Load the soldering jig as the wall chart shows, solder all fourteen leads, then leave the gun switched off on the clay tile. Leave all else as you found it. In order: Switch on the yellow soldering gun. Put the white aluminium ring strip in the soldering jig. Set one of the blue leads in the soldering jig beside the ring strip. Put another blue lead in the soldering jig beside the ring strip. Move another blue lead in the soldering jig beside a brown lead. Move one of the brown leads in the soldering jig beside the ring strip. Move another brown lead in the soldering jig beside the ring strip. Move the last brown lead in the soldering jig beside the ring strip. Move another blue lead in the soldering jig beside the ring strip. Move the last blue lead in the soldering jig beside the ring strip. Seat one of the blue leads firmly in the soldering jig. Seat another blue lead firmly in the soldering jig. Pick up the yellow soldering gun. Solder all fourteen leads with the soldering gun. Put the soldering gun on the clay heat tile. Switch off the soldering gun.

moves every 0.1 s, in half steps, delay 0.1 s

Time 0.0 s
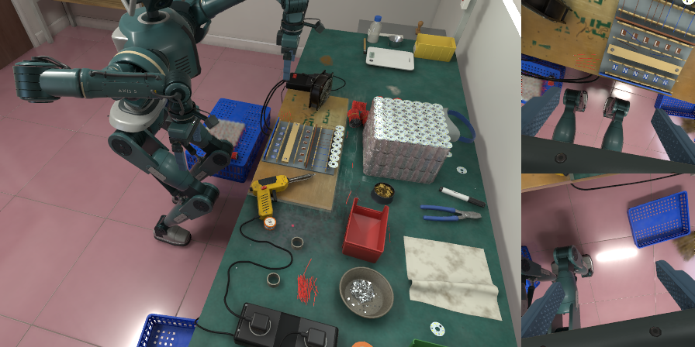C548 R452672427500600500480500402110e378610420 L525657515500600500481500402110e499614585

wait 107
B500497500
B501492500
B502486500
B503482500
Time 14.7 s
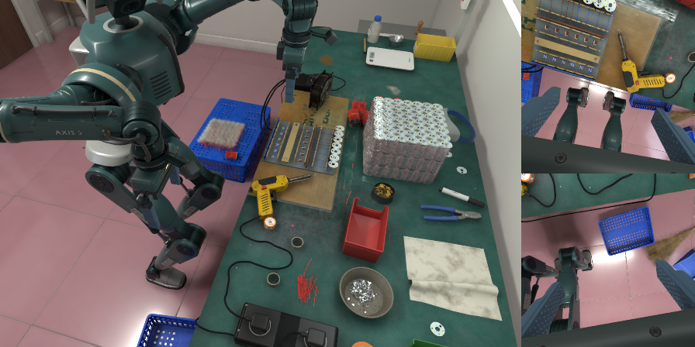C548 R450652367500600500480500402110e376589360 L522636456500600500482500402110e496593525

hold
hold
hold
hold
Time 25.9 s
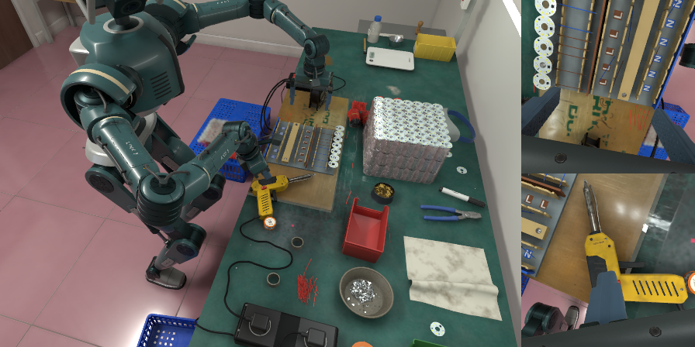C548 R508701431540591513531500405000e452637359 L544685503501600500403500526110e499622563

hold
hold
hold
hold
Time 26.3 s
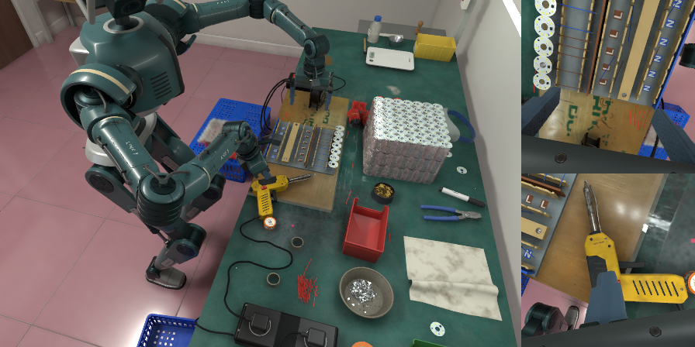C548 R508701431540591513531500405000e452637359 L544685503500600500403500526110e499622563

hold
hold
hold
hold
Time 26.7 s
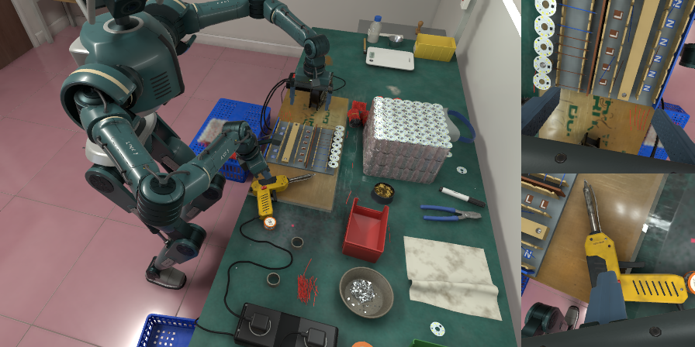C548 R508701431540591513531500405000e452637359 L544685503500600500403500526110e499622563

hold
hold
hold
hold
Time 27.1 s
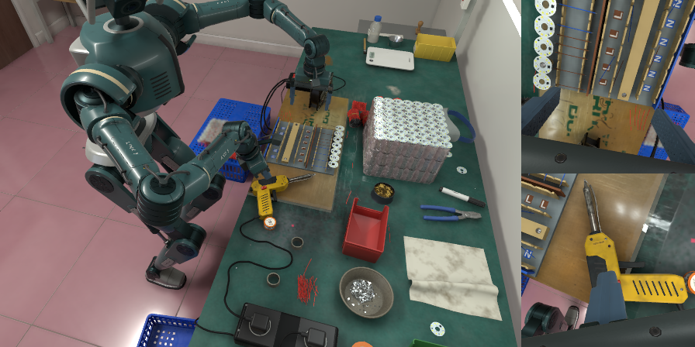C548 R508701431540591513531500405000e452637359 L544685503501600500403500526110e499622563

hold
hold
hold
hold
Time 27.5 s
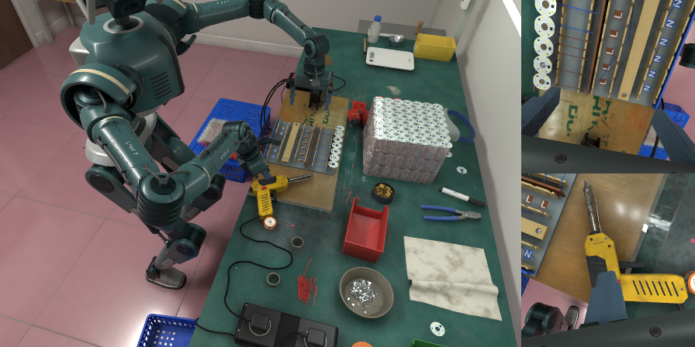C548 R508701431540591513531500405000e452637359 L544685503501600500403500526110e499622563

hold
hold
hold
hold
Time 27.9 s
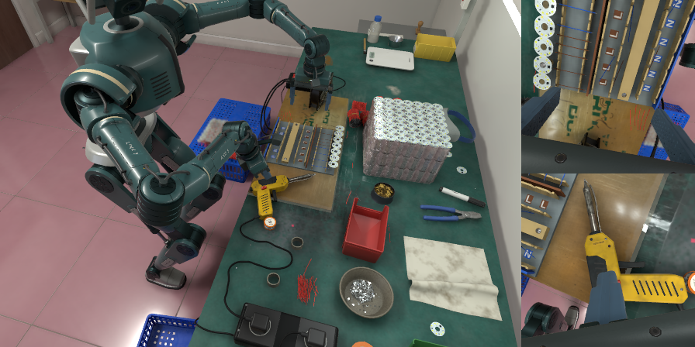C548 R508701431540591513531500405000e452637359 L544685503500600500403500526110e499622563

R501520492 L491508494499500502460
R503536486500502500500 L481518488497500501460
R502538490 L465532479497500503460
R501526498 L452544474495498502460
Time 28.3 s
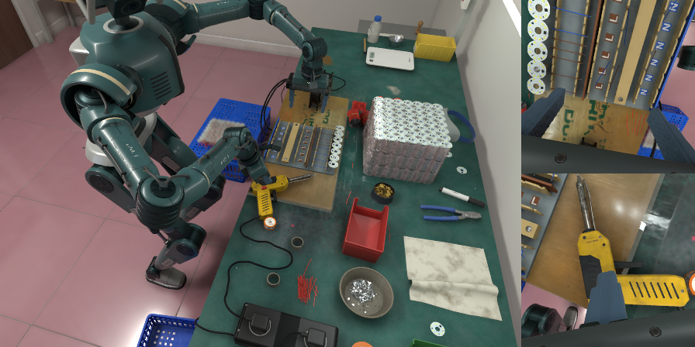C548 R508706429540591512530500405000e451639359 L541687501500600499403500525095e499623563

R500518500 L442560468494498504500
R500512500 L442572468494500504500
R500506500 L457572474495500502500e502528494
R498504499500500500500 L472564484
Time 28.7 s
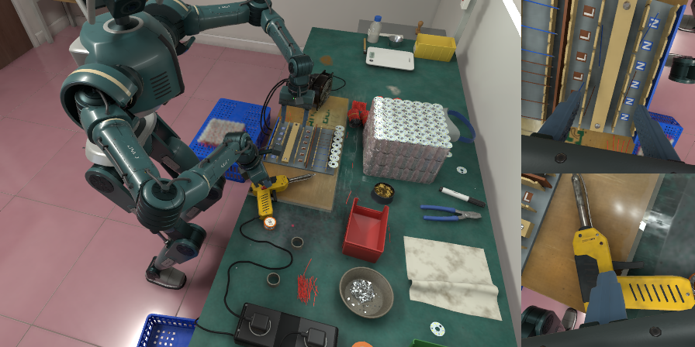C548 R508709429540591512530500405000e451641359 L530701495497600495403499525060e499629563

R498494499 L486546492497500501500
R498480499 L493530495
R500460496501500496500 L498512499
R499450491504500491500e483474484 L498504499
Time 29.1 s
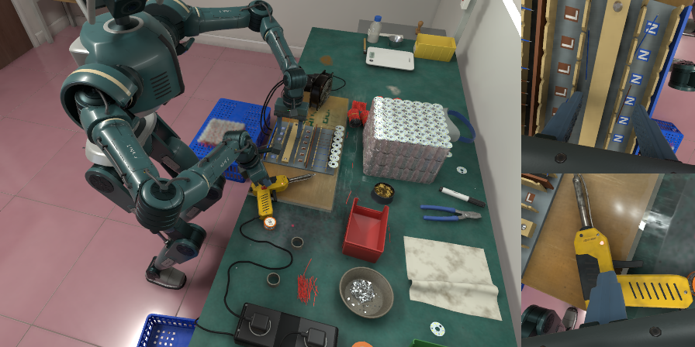C548 R508706429540591513530500405000e451640359 L527709493497600494403499525059e499634562

R500456485505500483500
R497468480507500477540
R497478480508500475540
R497484481506500479540
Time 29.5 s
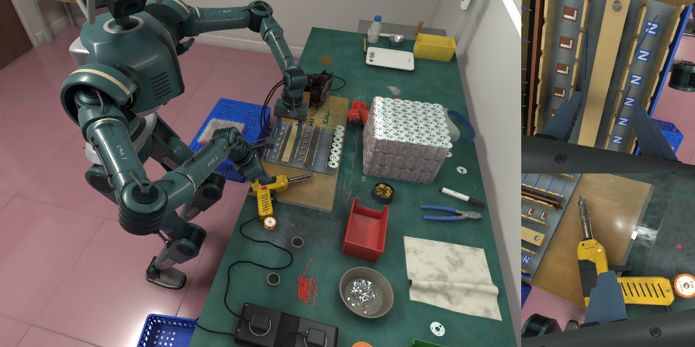C548 R508699426550585516530500405000e444637354 L527710493497600494403499525059e499634562

R498490488506500485540
R500496494504500491540
R501498498501500496538
hold
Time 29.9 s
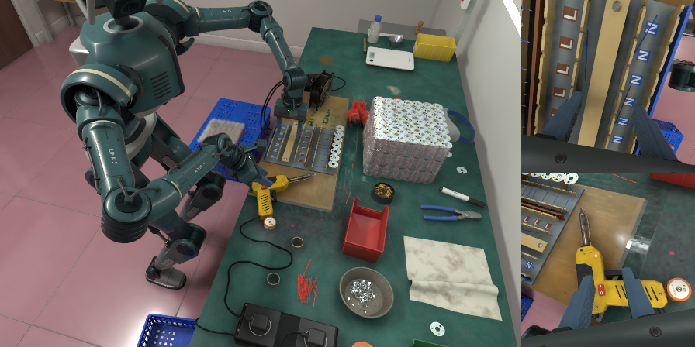C548 R507696423560578519530500405034e437638350 L527709493497600494403499525059e499634562

hold
hold
hold
hold
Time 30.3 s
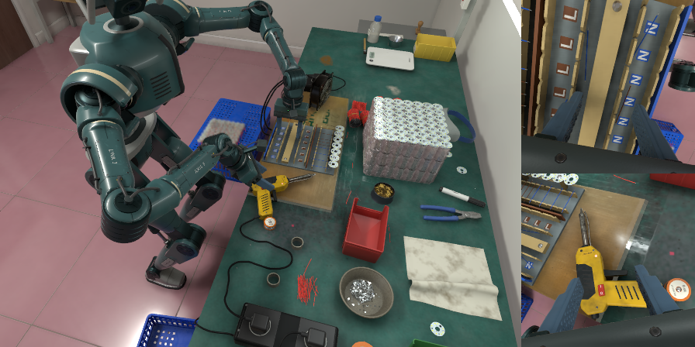C548 R507696423560578519530500405063e437638350 L527709493497600494403499525059e499634562

hold
hold
hold
hold
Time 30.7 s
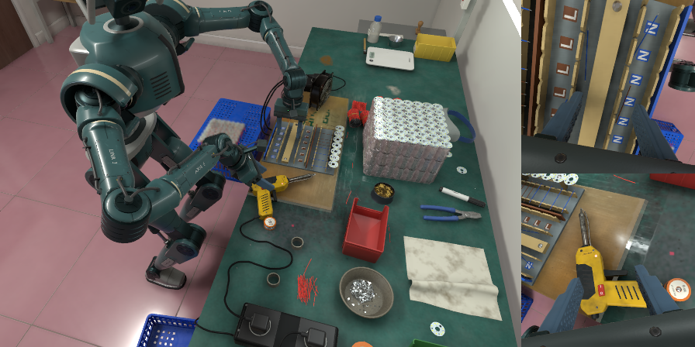C548 R507696423560578519530500405063e437638350 L527709493497600494403499525059e499634562

L500504500
L502510501
L502518501
L500524500
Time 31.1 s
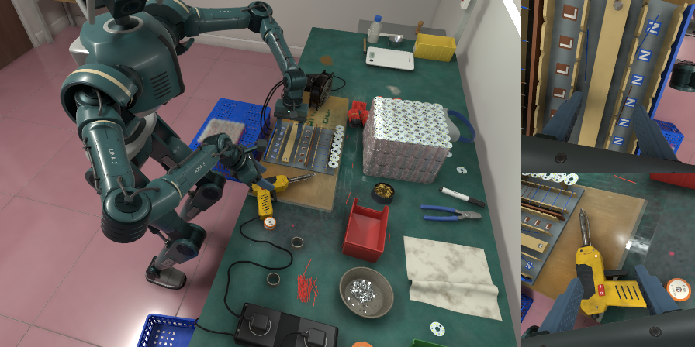C548 R507696423560578519530500405063e437638350 L527711493497600494403499525059e499634562

L496522499500492500500
L494516498500486500500
L494512498500490500500
L496510499
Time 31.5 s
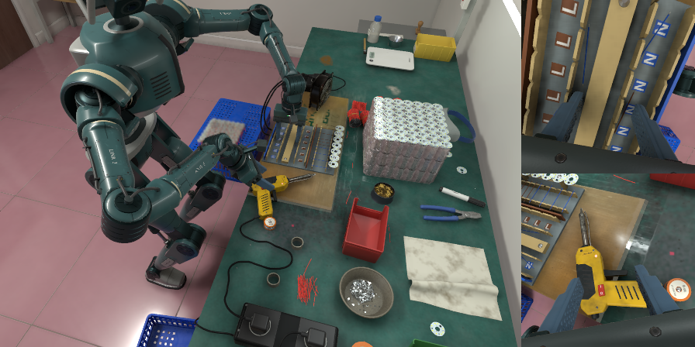C548 R507696423560578519530500405063e437638350 L526715493497600494402499519059e499637561

L499506502
L502502505
L503500510
L503500514
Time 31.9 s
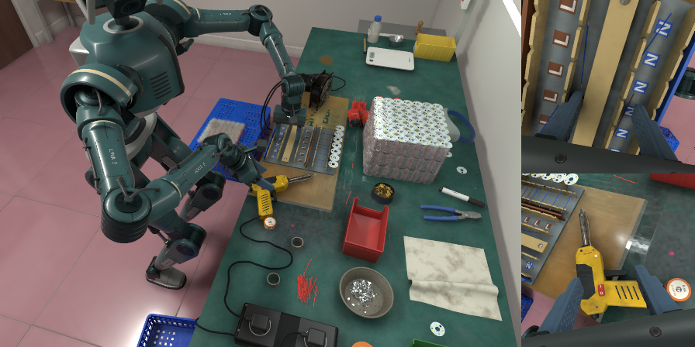C548 R507696423560578519530500405063e437638350 L526716493497600494402499518059e499637561

L504500517
L505500519
L505500519
L505500519
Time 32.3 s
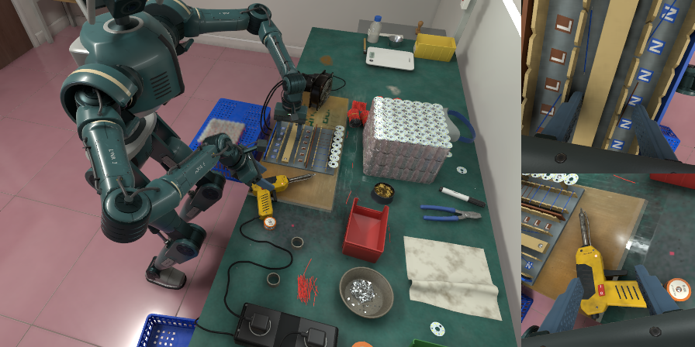C548 R507696423560578519530500405063e437638350 L527716497497600494402499518059e498637564

L505500519
L505500519
L503500519
L505500519
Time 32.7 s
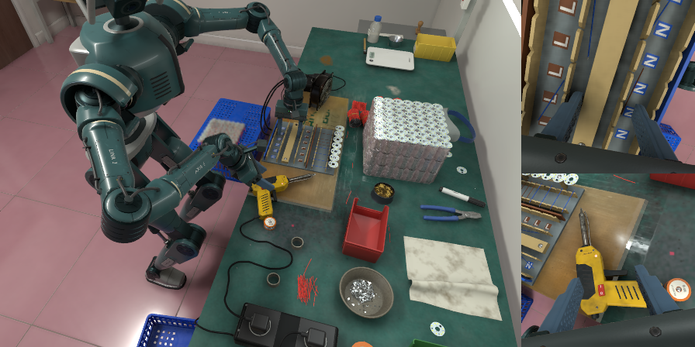C548 R507696423560578519530500405063e437638350 L528716501497600494402499518060e497637567

L505500519e496492509
L505500519
L504500517
L503500514
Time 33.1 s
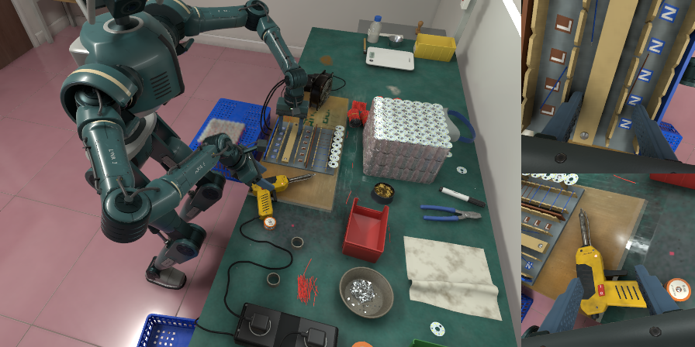C548 R507696423560578519530500405063e437638350 L529716505497600493402499519060e496636569

L502500512
L501500509
L500500504
hold
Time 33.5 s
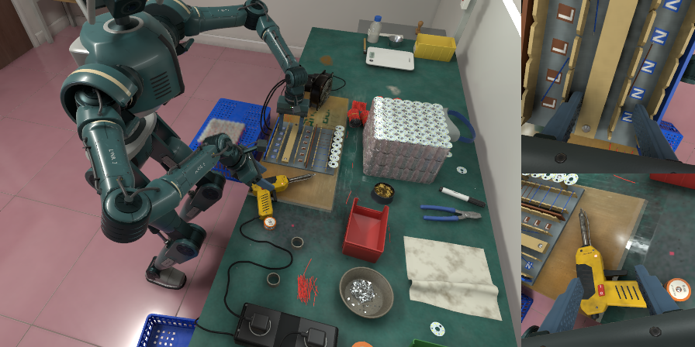C548 R507696423560578519530500405063e437638350 L530716507497600493402499519060e495636571

L500494500
L503486499
L504474500500506500500
L505466504500514500500
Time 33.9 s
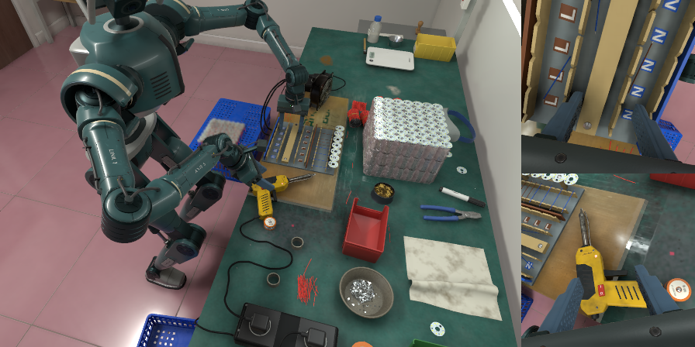C548 R507696423560578519530500405063e437638350 L530714507497600494402498519059e495635571

L507468516
L509474525500504500500
L509482525
L505490519
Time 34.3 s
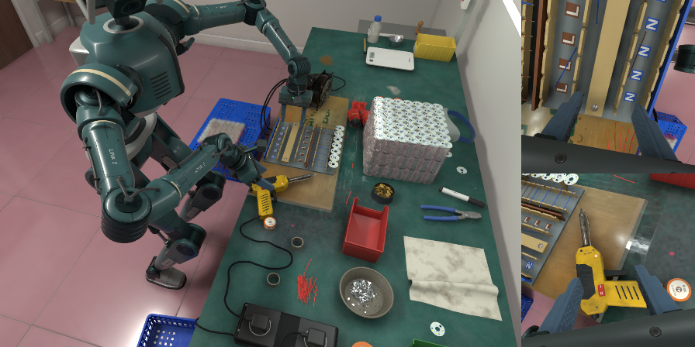C548 R507696424560578519530500405063e437638350 L532708510497600494403499525059e493633573

L502496512
hold
hold
hold
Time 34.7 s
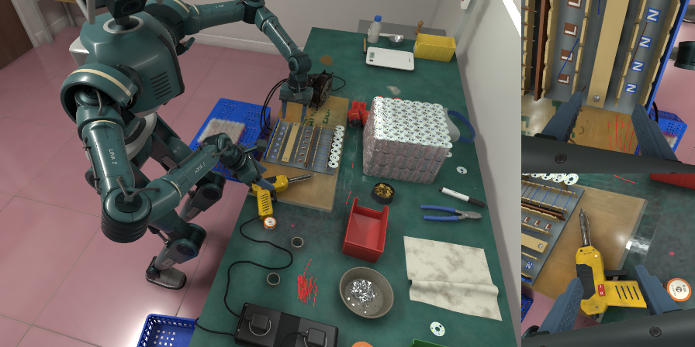C548 R507696423560578519530500405063e437638350 L532707512497600494403499525059e492632575

hold
hold
hold
L499502493
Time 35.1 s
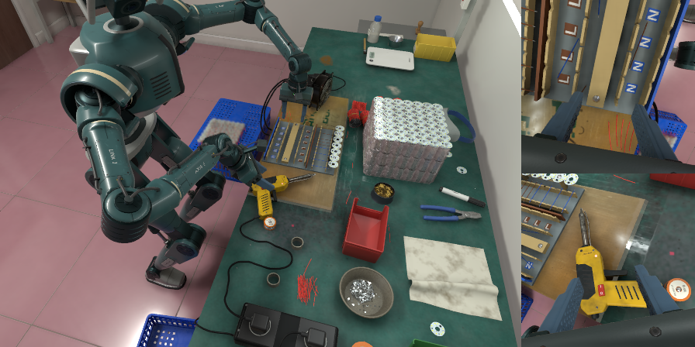C548 R507696423560578519530500405063e437638350 L532707512497600494403499525059e492632575

L496504483
L491508468
L489510459
L492510467e514500476
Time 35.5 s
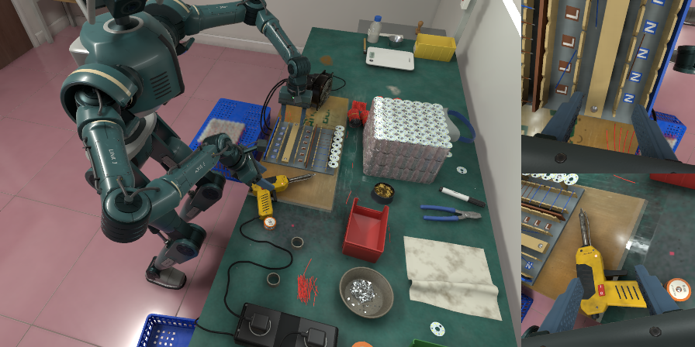C548 R507696423560578519530500405063e437638350 L531708508497600494403498525059e494633573

L496508479
hold
L499502497
L500500500
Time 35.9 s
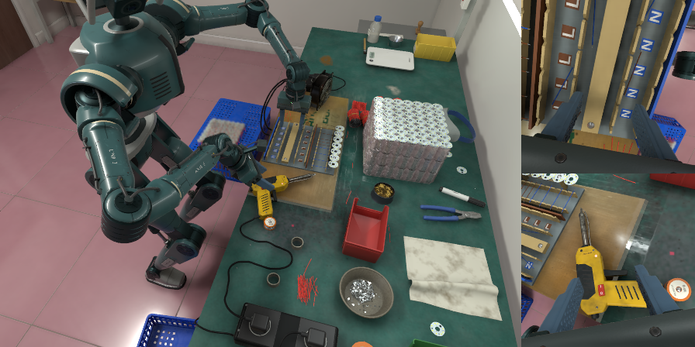C548 R507696423560578519530500405063e437638350 L530709504497600494403499525059e496633569

hold
hold
hold
L498504495
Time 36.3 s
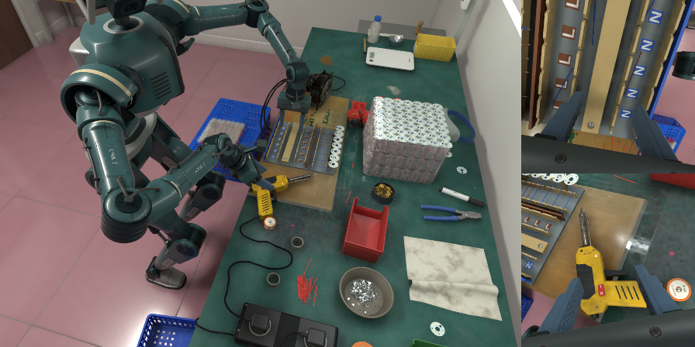C548 R507696423560578519530500405063e437638350 L530709504497600494403499525059e496633569

L498510488
L497518490
L499524497
L496522499500492500500
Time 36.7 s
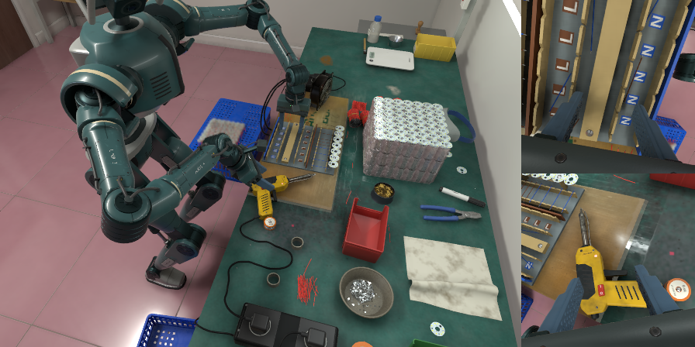C548 R507696423560578519530500405063e437638350 L530711502497600494403499525059e496634568

L494516498500486500500
L494512498500490500500
L498508499
L499504502
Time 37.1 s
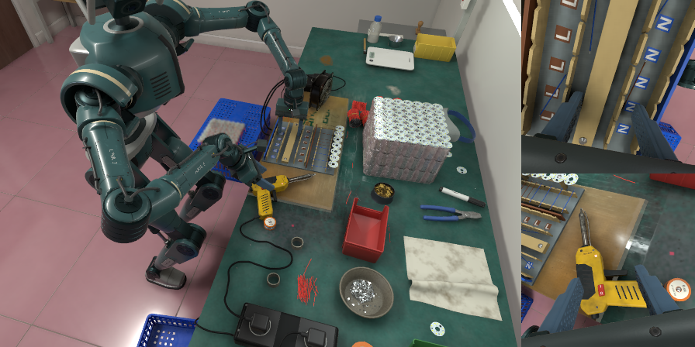C548 R507696423560578519530500405063e437638350 L529715502497600494402498518060e496636568

L500502504
L503500510
L503500514
L504500517
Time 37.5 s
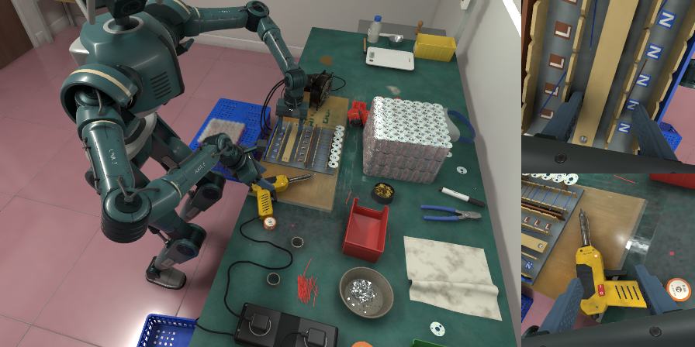C548 R507696423560578519530500405063e437638350 L529716503497600494402499518059e496636568

L504500517
L505500519
L504500517
L502500512
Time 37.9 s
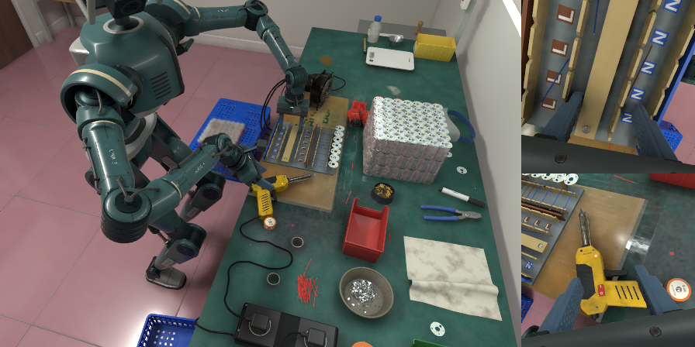C548 R507696423560578519530500405063e437638350 L530716507497600494402499518060e495636570

L501500507
hold
hold
L500494500
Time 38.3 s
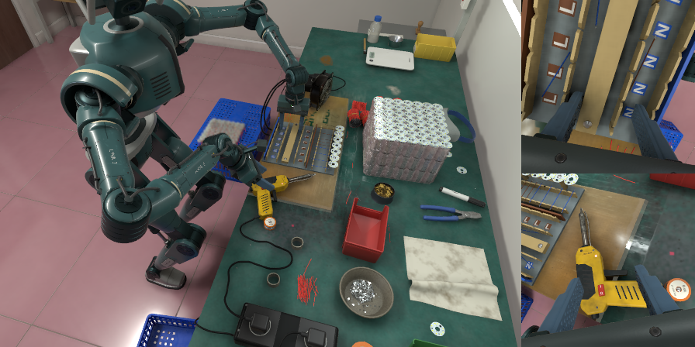C548 R507696423560578519530500405063e437638350 L530716508497600494402498518060e494636571

L503486499
L504476500500506500500
L507468505500514500500
L507468516500512500500
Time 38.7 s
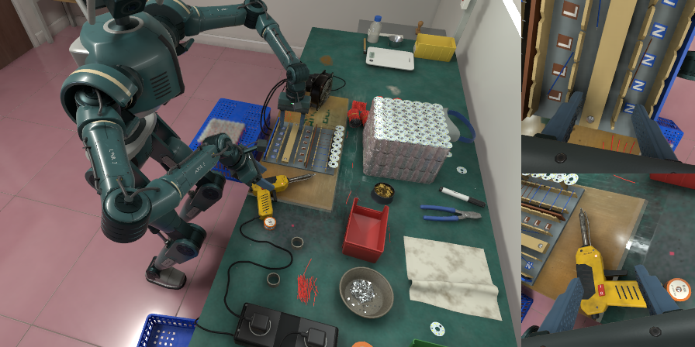C548 R507696423560578519530500405063e437638350 L531712508497600494402498521059e494635572

L507474525e491478518
L507482526e492486514
L506488522e493490512
Le495500507
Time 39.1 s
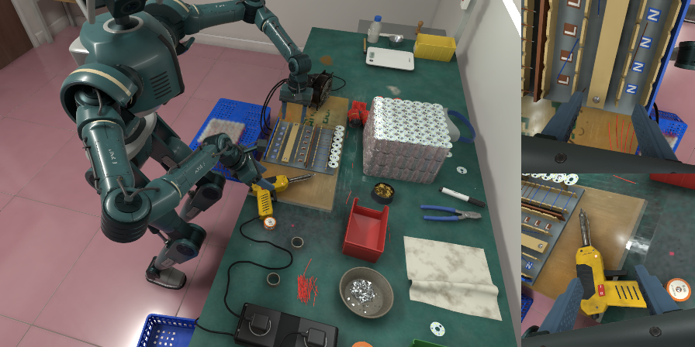C548 R507696423560578519530500405063e437638350 L532707513497600494403498525059e493632575

hold
L502500501
R498502499
L500500500
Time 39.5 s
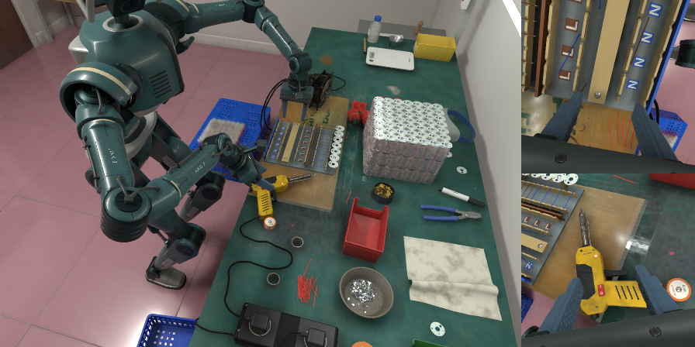C548 R507696423560578519530500405063e437638350 L532707514497600494403498525059e492632575

hold
hold
L501492498500498500500
L499480497500496500500
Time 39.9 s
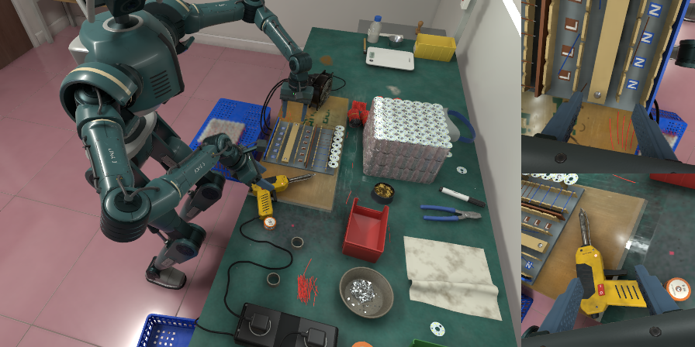C548 R507696423560578519530500405063e437638350 L532707514497600494403498525059e492632575

L498474495502484501500
L497478490502466501500
L497488486502450501500
L495496485504438501500e505494493
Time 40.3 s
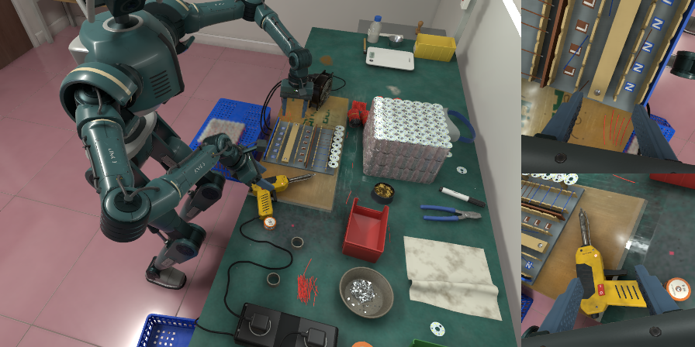C548 R507696423560578519530500405063e437638350 L532702512498600494400498508059e492630575

L495500485504434501500e508490490
L495502485504432501500
L495502485504432501500
L495502485502432501500
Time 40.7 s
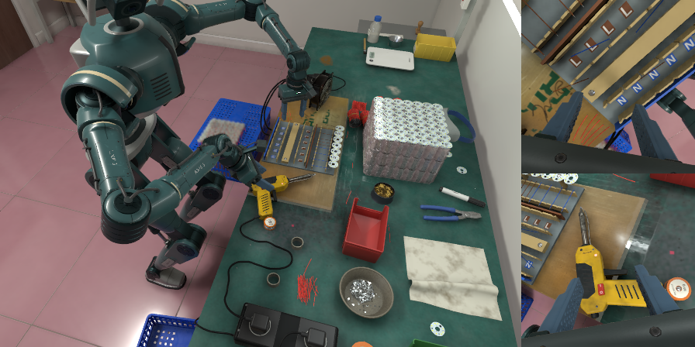C548 R507696423560578519530500405063e437639350 L531702509499600496406498466059e493629574

L495504485502432501500
L494504483504432501500
L494504483504432501500
L495504485504432501500e509498484
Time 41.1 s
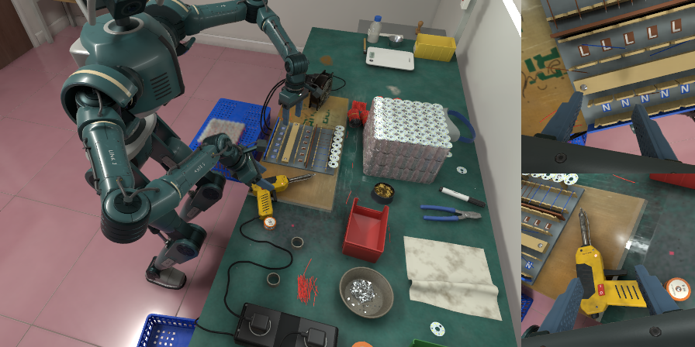C548 R507696423560578519530500405063e437638350 L530703506500600498438499421059e495630571

L494504487503432499500e509494484
L495504485503434499500
L495506485503434499500
L498506484503432499500
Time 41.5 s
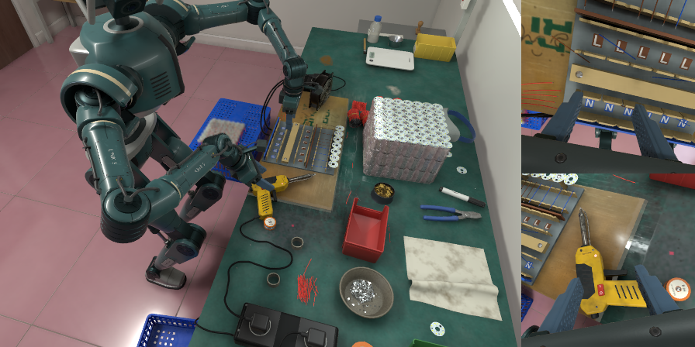C548 R507696423560578519530500405063e437638350 L529704502501600501482501402059e497629568

L498506484503432499500
L496506483501432498500
L495508485501432496500e506502485
L497508486503432497500e507502483
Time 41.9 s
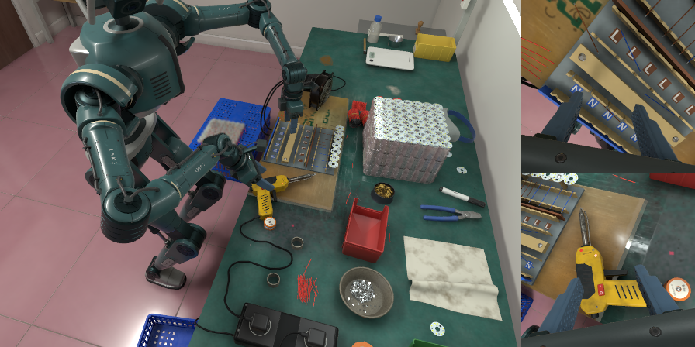C548 R507696423560578519530500405063e437638350 L528705499502600503532502405059e498631564

L498506484503432499500e508502480
R500502500 L496508483501432498500e507504481
L496506483501432496500
L495506485503432497500
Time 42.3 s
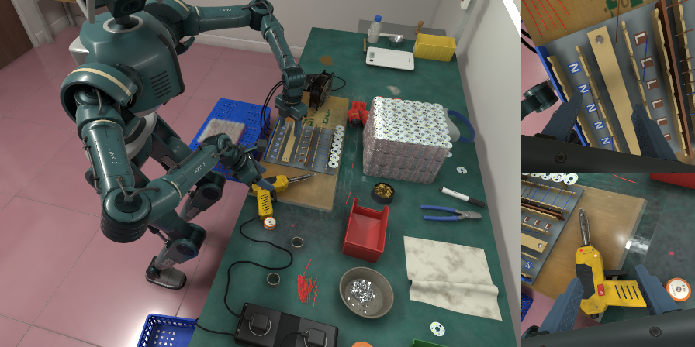C548 R507696423560578519530500405063e437638350 L528706496502600505569502427059e500632560

L497506486503438499500
L496508488501448498500
L497510492501462498500
L498510495501476498500
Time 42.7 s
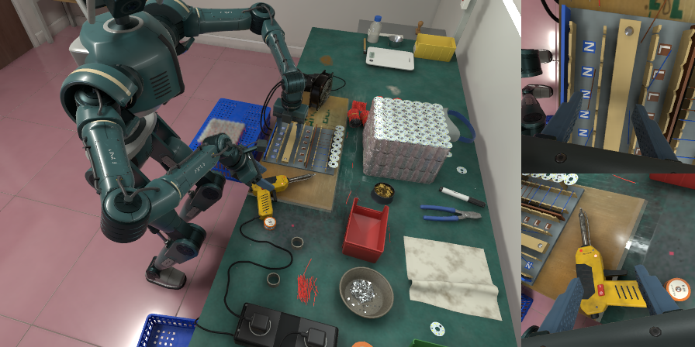C548 R507696423560578519530500405063e437638350 L527708493501600507595502468059e501634557

L501508496
L501504498500496500500
L500500500
L500500500500500500500
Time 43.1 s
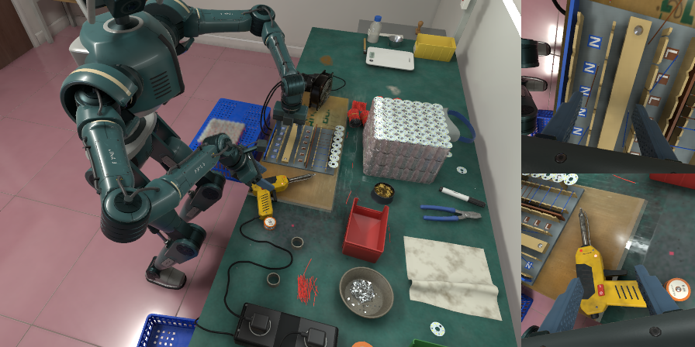C548 R507696423560578519530500405063e437638350 L527710492501600508597501476059e501635556

hold
hold
L499500502
hold
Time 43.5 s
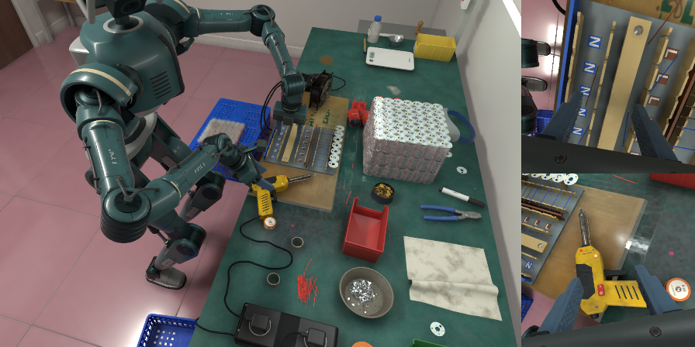C548 R507696423560578519530500405063e437638350 L527710492501600508597501475059e501635556

L500502500
L500504500
L500512500
L500520500e501502496
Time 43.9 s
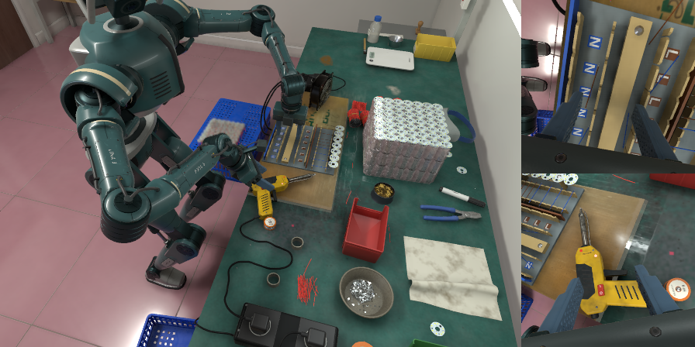C548 R507696423560578519530500405063e437638350 L527710492501600508597501475059e501635556

L499524502500504500500
L497518503500512500500
L496514505500514500500
L497512503
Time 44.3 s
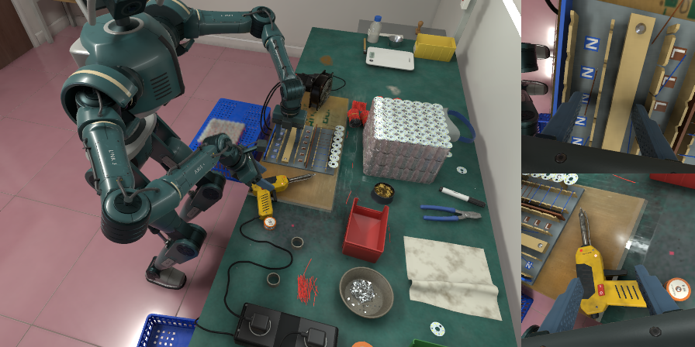C548 R507696423560578519530500405063e437638350 L527714493501600508596501472059e501636555

L498508499
L497504497
L497502492
L496500490
